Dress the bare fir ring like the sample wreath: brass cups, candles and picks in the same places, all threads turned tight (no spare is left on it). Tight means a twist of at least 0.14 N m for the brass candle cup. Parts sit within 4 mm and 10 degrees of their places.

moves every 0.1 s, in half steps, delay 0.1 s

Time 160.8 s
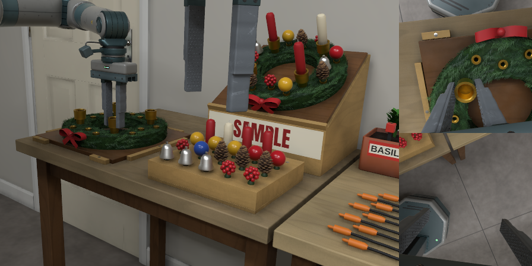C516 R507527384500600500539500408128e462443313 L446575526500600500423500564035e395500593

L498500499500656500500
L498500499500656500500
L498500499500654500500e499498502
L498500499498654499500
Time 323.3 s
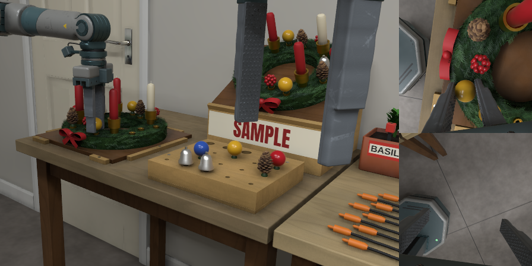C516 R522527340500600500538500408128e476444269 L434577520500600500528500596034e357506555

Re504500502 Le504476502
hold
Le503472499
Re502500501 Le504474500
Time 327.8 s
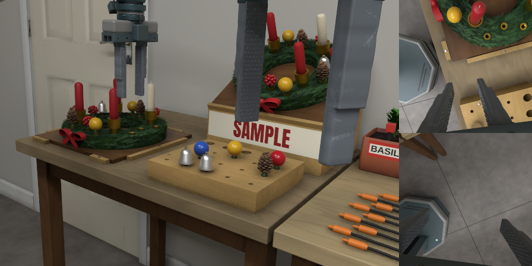C516 R522527340500600500538500408128e476444269 L464549495499600500571500570043e399469548

L603552408498556499500e643514439
L603552408499556497500e637520434
L600552409499554497500e630526431
L593548415499548497500e616530431
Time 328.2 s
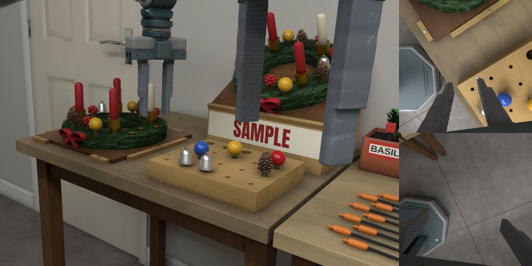C516 R522527340500600500538500408128e476444269 L480557481499600500588501547043e422469539

L583544423499538497500e598528437
L564534441499526497500
L545522459
L526512477
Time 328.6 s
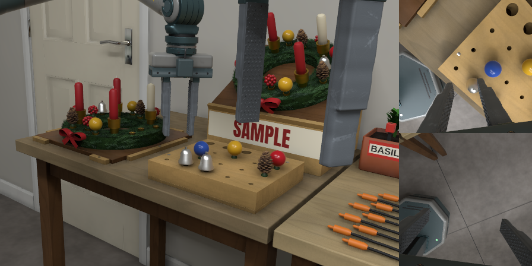C516 R522528339500600500538500408128e476444269 L495565468499600500597501525043e440474527

hold
hold
hold
hold
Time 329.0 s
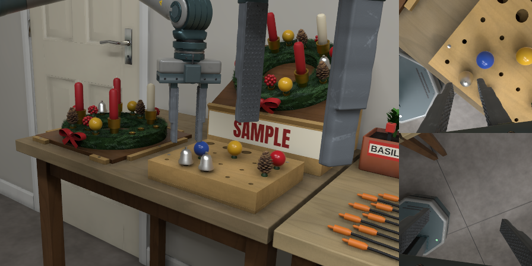C516 R522527340500600500538500408128e476444269 L497566466500600500597500523043e442474526

hold
hold
hold
L497498503
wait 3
L497510501
L497524501
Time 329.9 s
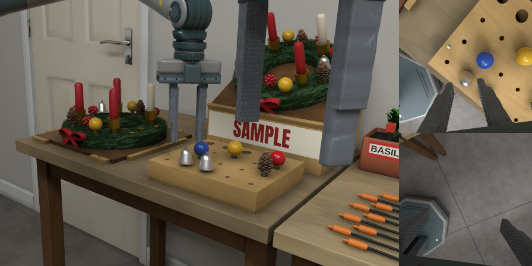C516 R522527340500600500538500408128e476444269 L497566466500600500597500523043e442474526

L497544501
L499556502
L499560502
L497556501
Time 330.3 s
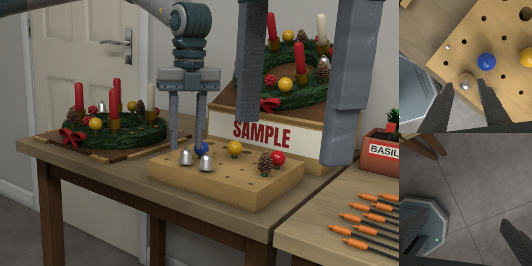C516 R522527340500600500538500408128e476444269 L497571466500600500597500523043e443477526

L497538501
hold
hold
L497500501500500500460
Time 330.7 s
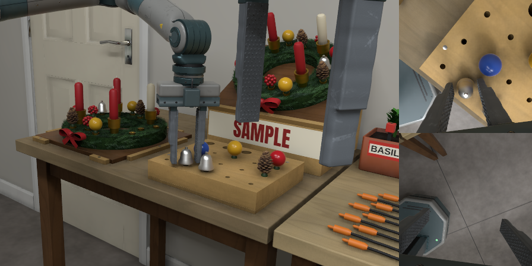C516 R522527340500600500538500408128e476444269 L497579466500600500597500523043e444482526

L497500501500500500460
L497498501500500500467
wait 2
L497488501
L497476501
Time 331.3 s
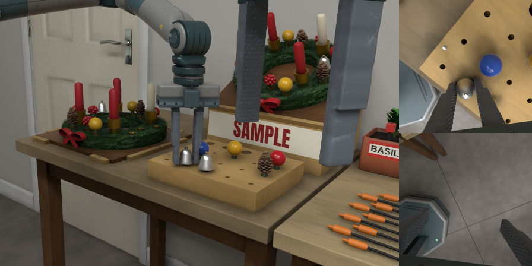C516 R522527340500600500538500408128e476444269 L497579466500600500597500523032e444482526

L497458501
L499442502e493466497
L497430501e487458499
L496426505e485456500
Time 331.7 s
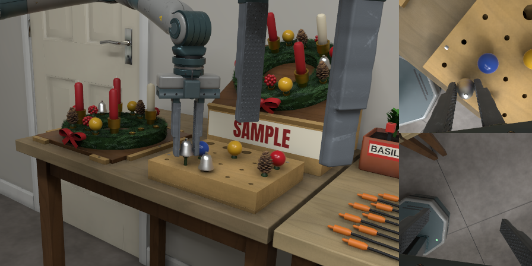C516 R522527340500600500538500408128e476444269 L497573466500600500597500523032e443479526

L483442532
L467464564
L451484601
L438494623e397510579
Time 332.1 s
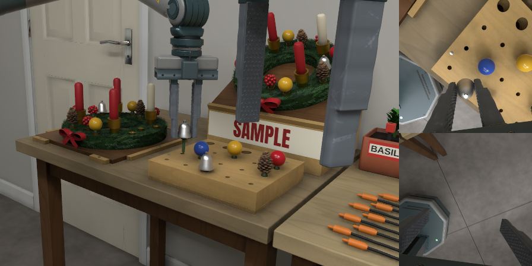C516 R522527339500600500538501408128e476444269 L494564473500600500597500523032e436474531

L432498638e383512581
L427498643e376514576
L426498645e375518569
L426498645e374522562
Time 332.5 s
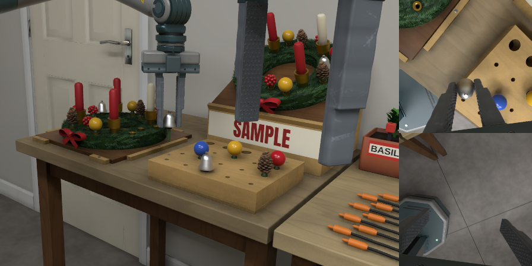C516 R522527340500600500538500408128e476444269 L483564494500600499597500523032e417476543

L428498645e373522555
L428498645
L430498642
L431500635
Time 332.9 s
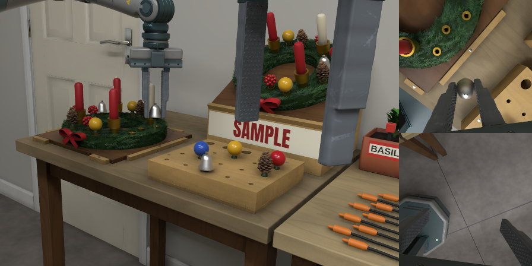C516 R522527340500600500538500408128e476444269 L474564514500600499597500523032e401479550

L440502620
L449504600
L464508571e452516509
L474510548e472510505
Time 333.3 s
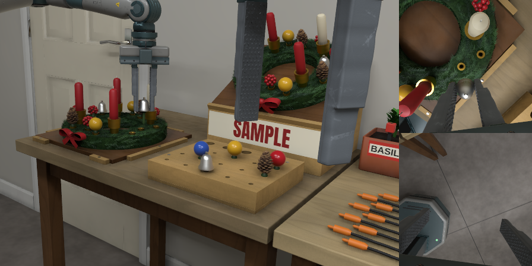C516 R521527340500600500538500408128e476444269 L464565533500600499597500523032e383485555

L484508526e488502501
L492504512
hold
hold
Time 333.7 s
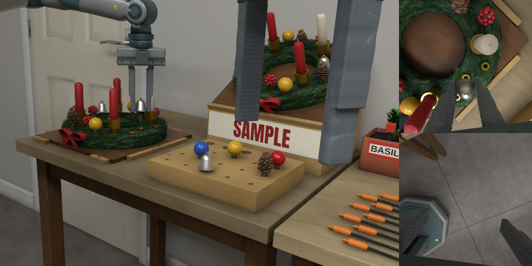C516 R522527340500600500538500408128e476444269 L463566536500600500597500523032e381485555

hold
hold
hold
L499498497
L500498496
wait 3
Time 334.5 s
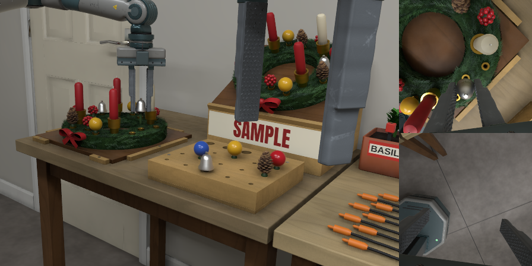C516 R522527340500600500538500408128e476444269 L463566536500600500597500523032e381485555

hold
L498506499
L500514500
L500534500
L500550500
L498558499
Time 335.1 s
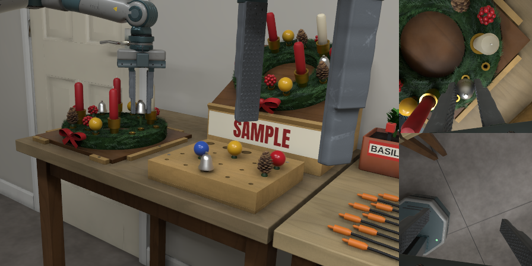C516 R522527340500600500538500408128e476444269 L463568536500600500597500523032e381485555

L498554499
L498538499
hold
hold
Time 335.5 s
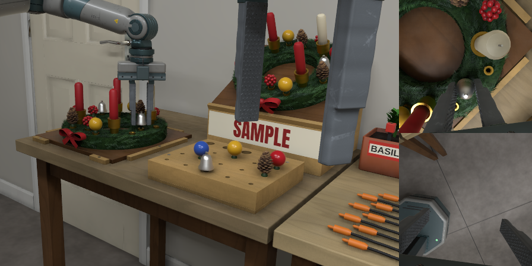C516 R522527340500600500538500408128e476444269 L463577536499600500597501523032e383489555

hold
hold
L498498499500500500512
hold
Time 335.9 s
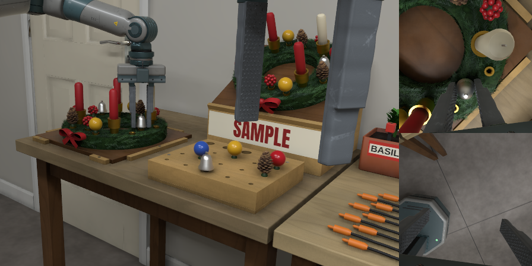C516 R522527340500600500538500408128e476444269 L463578536500600500597500523037e383489555

L498498499
hold
L498490499
L498478499
L501452498
L502420496e493470497
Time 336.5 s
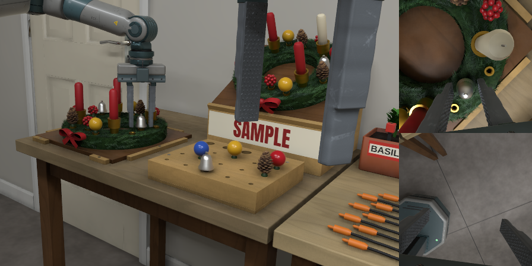C516 R522527340500600500538500408128e476444269 L463576536500600500597500523044e382488555

L520406480e517458492
L548416456500504500500e555454485
L580444429500510500500e598456476
L604472409500514500500e628464468
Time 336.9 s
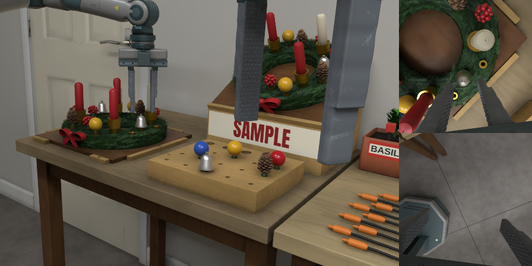C516 R521527340500600500538500408128e476444269 L465565534500600500597500523044e384484554

L616492398500518500503e643472459
L620502394500520500500e649482451
L620504394498520499500e645490445
L620506394498520499500e645494436
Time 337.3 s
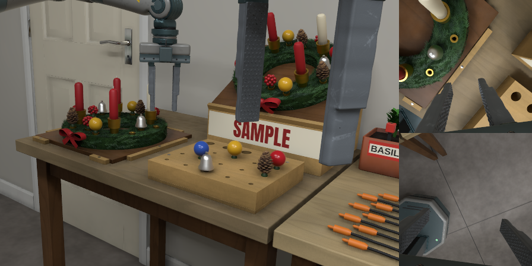C516 R522527340500600500538500408128e476444269 L485562518499600500599501514047e409478547

L620506394499520497500e638500431
L620508394501520498500e638504422
L621506392501520498500e632506415
L620506394499520497500e629510409
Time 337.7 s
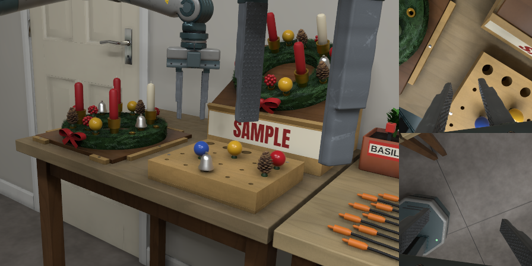C516 R522527340500600500538500408128e476444269 L503563503499600500600501503047e431478536

L620506394499520497500
L620506394499520497500
L620508394501520498500
L620508394501520498500
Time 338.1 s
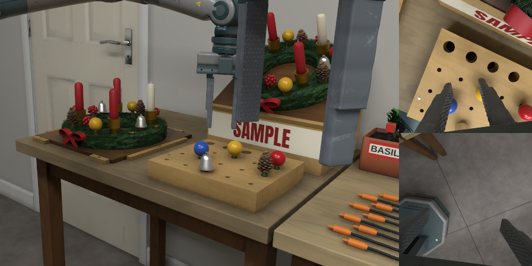C516 R522527340500600500538500408128e476444269 L522564487499600500600501493047e449480521

L616506398501520498500
L609506404499516497500
L591504420499512497500
L566504440
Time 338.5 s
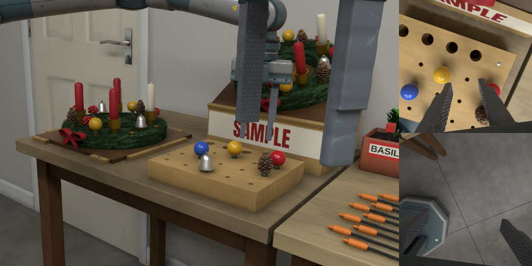C516 R522528339500600500538500408128e476444269 L538566473499600500599501484047e461484507

L543500462
hold
hold
hold
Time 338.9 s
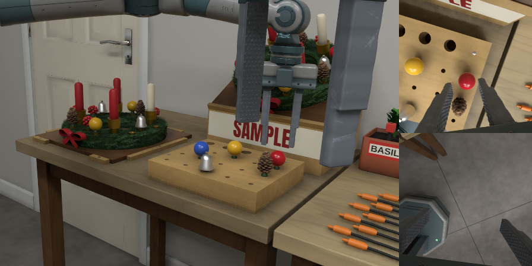C516 R522527339500600500538500408128e476444269 L547566465499600499598500481047e468487495

hold
hold
L497510501
L497524503502502501500
L497542503
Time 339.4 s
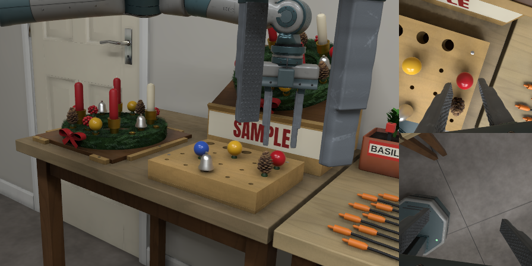C516 R522527339500600500538500408128e476444269 L548567465500600499598500481047e468487495

L497554503
L497558501e506534492
L497554501e506532492
L497536501e503520493
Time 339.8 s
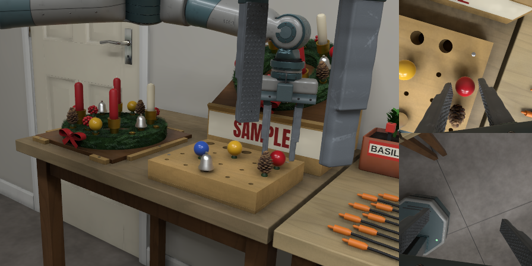C516 R522528340500600500538500408128e476444269 L548576465499600500598501480047e469493494

hold
hold
L497502501500500500460
L497500501500500500460
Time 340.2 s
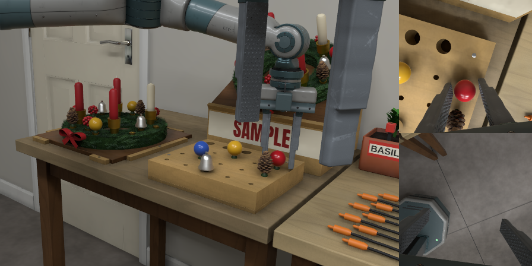C516 R522527340500600500538500408128e476444269 L548579465500600500598500480047e469494494

L497500501500500500460
L497498501500500500490
L497498501500500500490
L497488501500500500490
L497476501
L497456501
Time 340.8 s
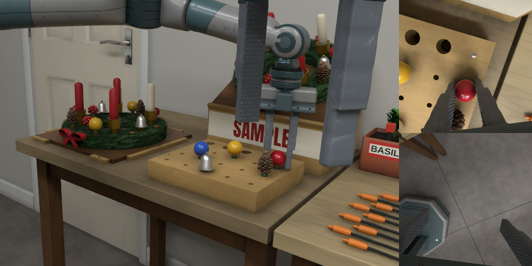C516 R522527340500600500538500408128e476444269 L548578465499600500598501480034e469493494

L495440502
L497428501
L493422506
L473426527
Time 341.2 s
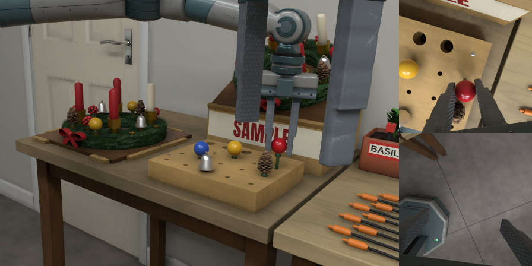C516 R522527340500600500538500408128e476444269 L548568465500600500598501480034e469488495

L447432555
L421436583
L405440600
L395454608e406460616
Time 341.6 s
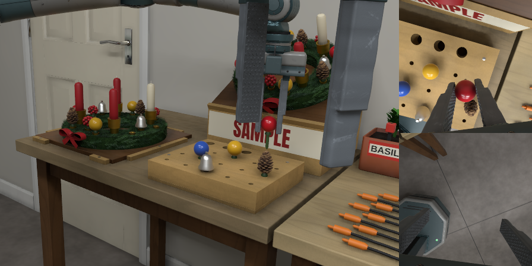C516 R522527340500600500538500408128e476444269 L539558475500600501598500480034e460480507

L390472613e401470613
L389492615e399484608
L387504616e394496606
L386512618e390502600
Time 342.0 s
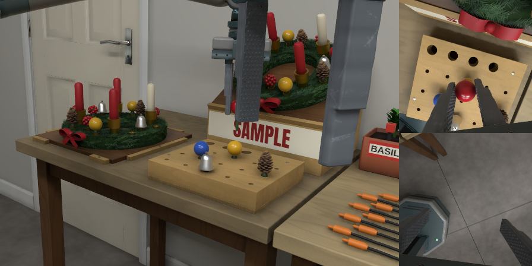C516 R522527339500600500538501408128e476444269 L524555490500600500598500480034e448476521

L386516618
L388518618
L389516617
L389518617
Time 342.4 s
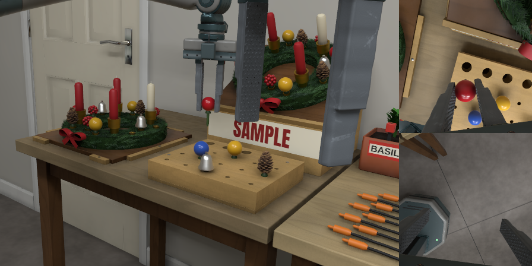C516 R522527340500600500538500408128e476444269 L507558508500600500598500480034e431477536

L389518617e378520566
L387518616e377520559
L389518617e379522551
L390518613e382524544
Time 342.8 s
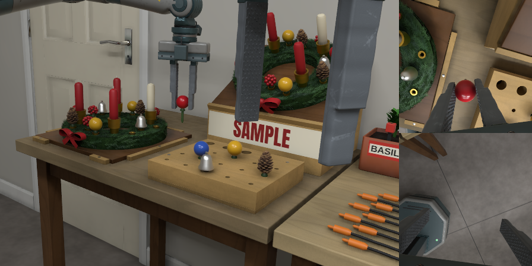C516 R522527340500600500538500408128e476444269 L491561525500600500598500480034e412480547

L398518606
L419520584
L441522559
L466518533
